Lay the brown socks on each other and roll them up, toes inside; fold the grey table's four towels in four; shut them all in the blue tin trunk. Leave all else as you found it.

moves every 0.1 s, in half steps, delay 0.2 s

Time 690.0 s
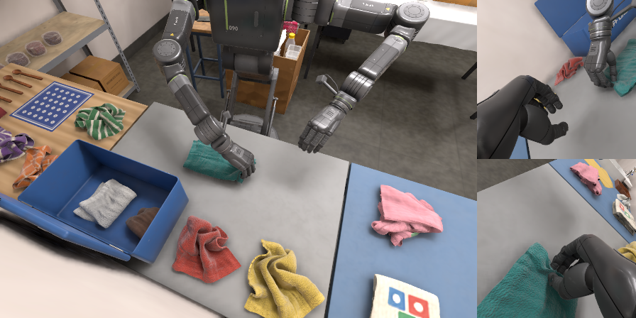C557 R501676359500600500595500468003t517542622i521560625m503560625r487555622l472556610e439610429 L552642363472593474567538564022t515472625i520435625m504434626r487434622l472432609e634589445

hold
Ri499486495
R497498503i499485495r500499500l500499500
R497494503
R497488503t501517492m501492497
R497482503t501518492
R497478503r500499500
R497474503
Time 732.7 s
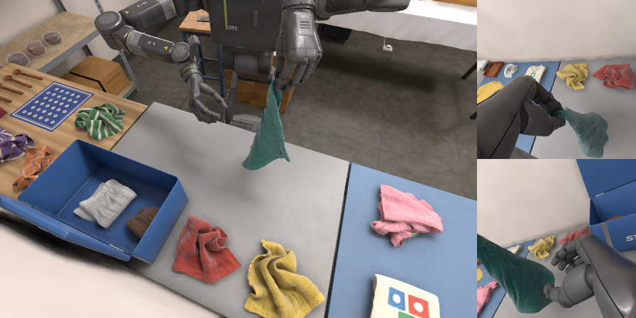C557 R483621379582541460456500410033t515523624i521571625m504571625r487571622l473573610e386601459 L520578357482598500473495596000t514461625i520449626m505448626r487452621l473451609e590553414

R501496502 L501496502
hold
hold
R500498500
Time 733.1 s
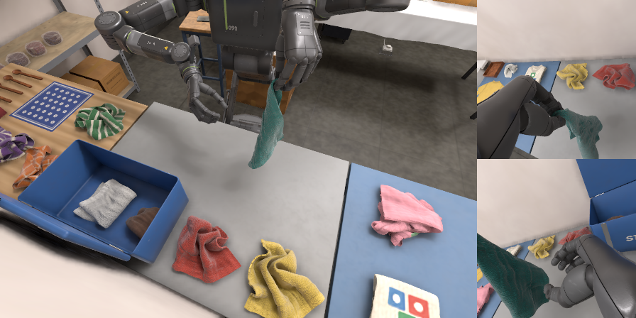C557 R483621379582541460456500410033t515523624i521571625m504571625r487571622l473573610e386601459 L520578356482598500473495596000t514461625i520449626m505448626r487452621l473451609e590553414

hold
hold
hold
hold
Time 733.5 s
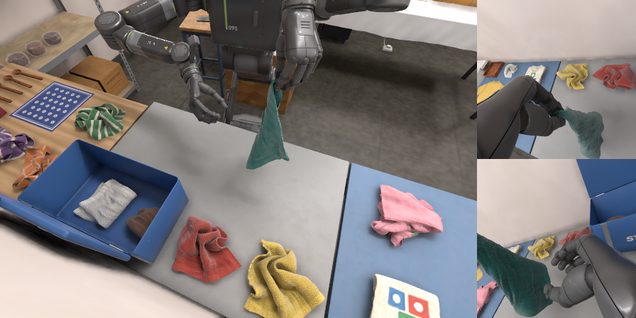C557 R483621379582541460456500410033t515523624i521571625m504571625r487571622l473573610e386601458 L521578356482598500473495596000t514461625i520449626m505448626r487452621l473451609e590553414

hold
hold
hold
hold
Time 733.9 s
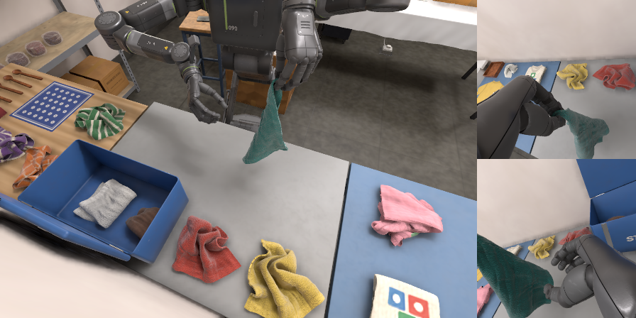C557 R483621379582541460456500410033t515523624i521571625m504571625r487571622l473573610e386601458 L521578356482598500473495596000t514461625i520449626m505448626r487452621l473451609e590553414

hold
hold
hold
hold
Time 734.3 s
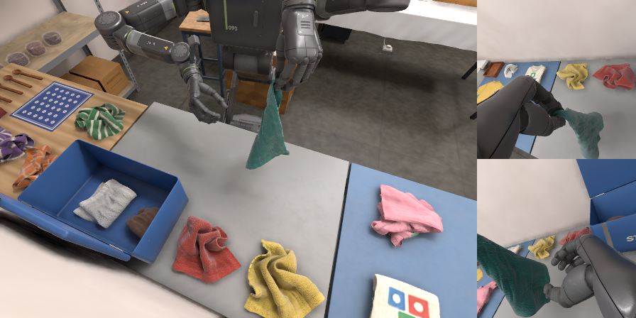C557 R483621379582541460456500410033t515523624i521571625m504571625r487571622l473573610e386601458 L521578356482598500473495596000t514461625i520449626m505448626r487452621l473451609e590553414

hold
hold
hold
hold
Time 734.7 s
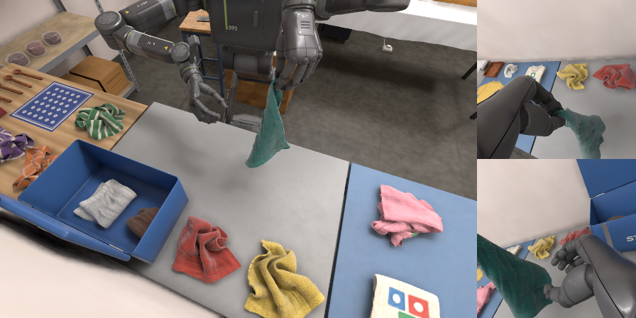C557 R483621379582541460456500410033t515523624i521571625m504571625r487571622l473573610e386601458 L521578356482598500473495596000t514461625i520449626m505448626r487452621l473451609e590553414

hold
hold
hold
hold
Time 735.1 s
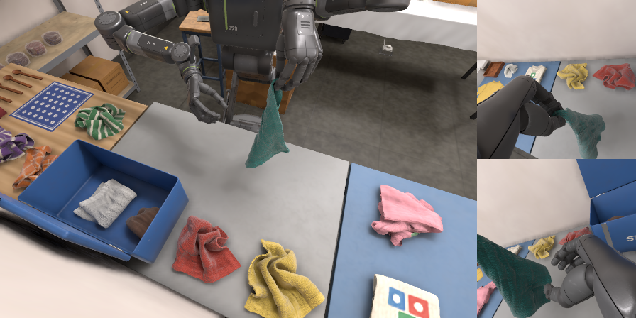C557 R483621379582541460456500410033t515523624i521571625m504571625r487571622l473573610e386601458 L521578356482598500473495596000t514461625i520449626m505448626r487452621l473451609e590553414

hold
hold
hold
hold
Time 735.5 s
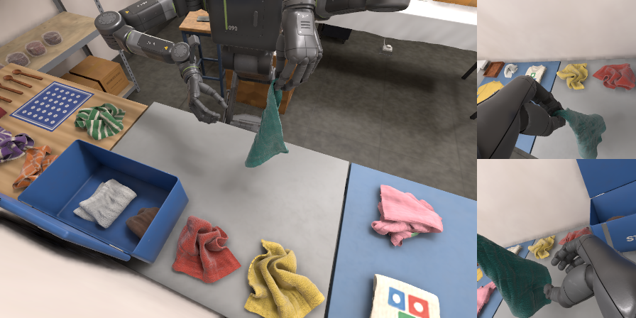C557 R483621379582541460456500410033t515523624i521571625m504571625r487571622l473573610e386601458 L521578356482598500473495596000t514461625i520449626m505448626r487452621l473451609e590553414

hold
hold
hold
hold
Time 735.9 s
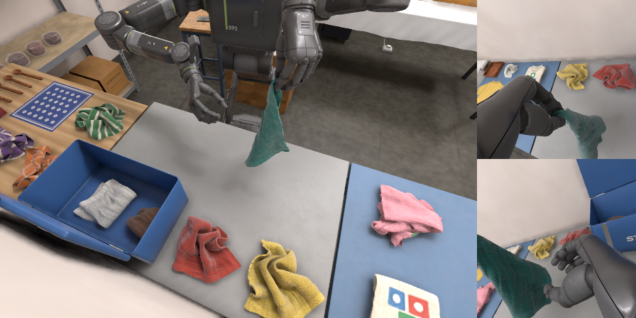C557 R483621379582541460456500410033t515523624i521571625m504571625r487571622l473573610e386601458 L521578356482598500473495596000t514461625i520449626m505448626r487452621l473451609e590553414

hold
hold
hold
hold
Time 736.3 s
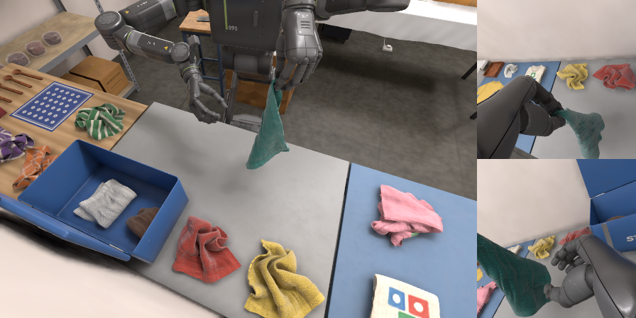C557 R483621379582541460456500410033t515523624i521571625m504571625r487571622l473573610e386601458 L521578356482598500473495596000t514461625i520449626m505448626r487452621l473451609e590553414

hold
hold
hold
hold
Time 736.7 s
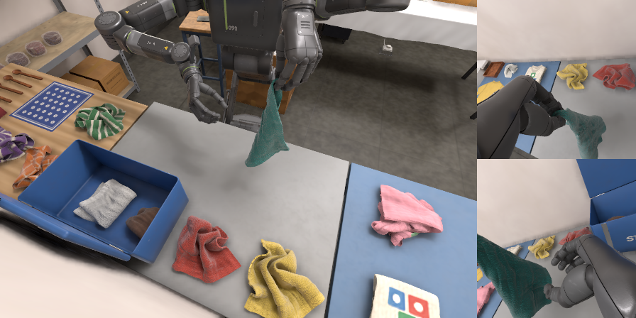C557 R483621379582541460456500410033t515523624i521571625m504571625r487571622l473573610e386601458 L521578356482598500473495596000t514461625i520449626m505448626r487452621l473451609e590553414

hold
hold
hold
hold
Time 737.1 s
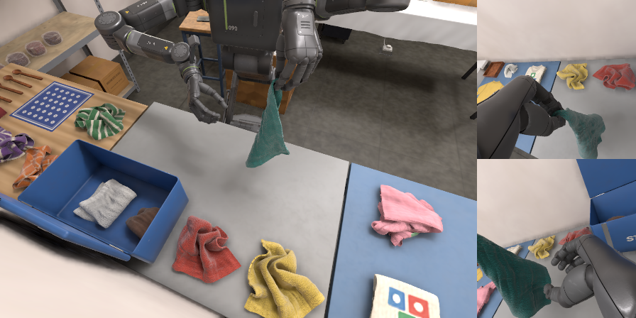C557 R483621379582541460456500410033t515523624i521571625m504571625r487571622l473573610e386601458 L521578356482598500473495596000t514461625i520449626m505448626r487452621l473451609e590553414

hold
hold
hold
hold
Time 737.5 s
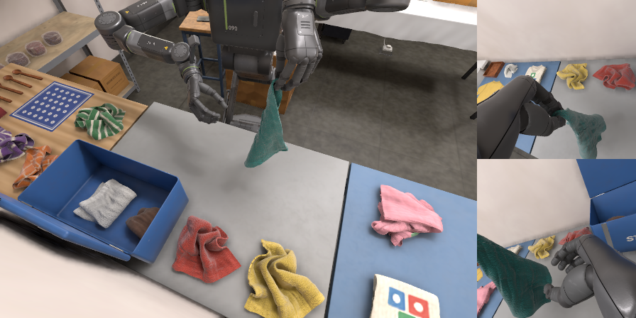C557 R483621379582541460456500410033t515523624i521571625m504571625r487571622l473573610e386601458 L521578356482598500473495596000t514461625i520449626m505448626r487452621l473451609e590553414

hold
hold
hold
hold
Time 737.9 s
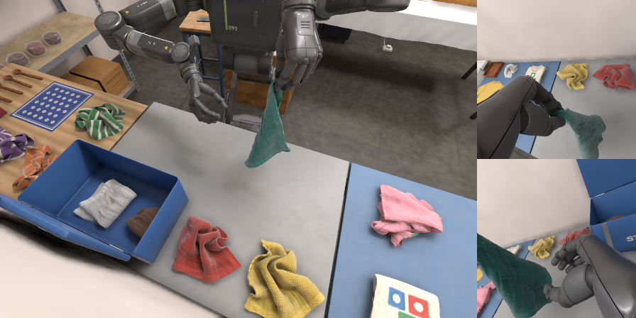C557 R483621379582541460456500410033t515523624i521571625m504571625r487571622l473573610e386601458 L521578356482598500473495596000t514461625i520449626m505448626r487452621l473451609e590553414

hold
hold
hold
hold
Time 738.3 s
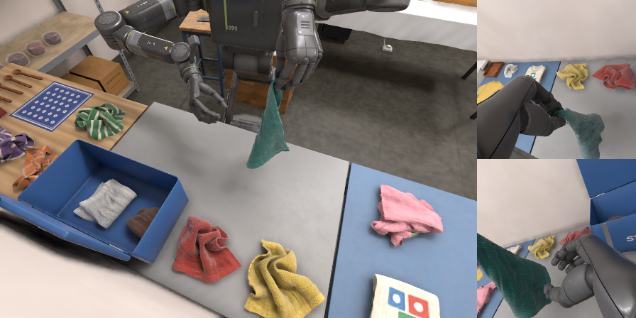C557 R483621379582541460456500410033t515523624i521571625m504571625r487571622l473573610e386601458 L521578356482598500473495596000t514461625i520449626m505448626r487452621l473451609e590553414

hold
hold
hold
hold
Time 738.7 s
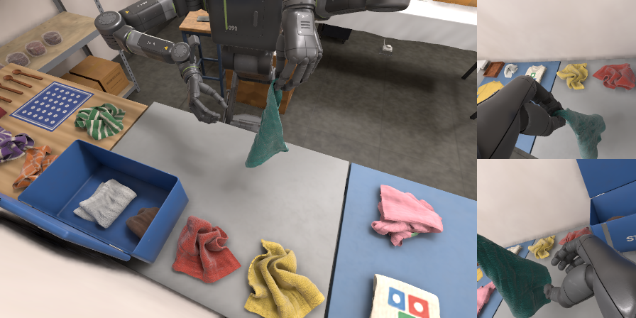C557 R483621379582541460456500410033t515523624i521571625m504571625r487571622l473573610e386601458 L521578356482598500473495596000t514461625i520449626m505448626r487452621l473451609e590553414

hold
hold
R500498503 L501498504498504501500
R497498503 L500498506497510500500
R495500504500498500500 L500498506494520500500
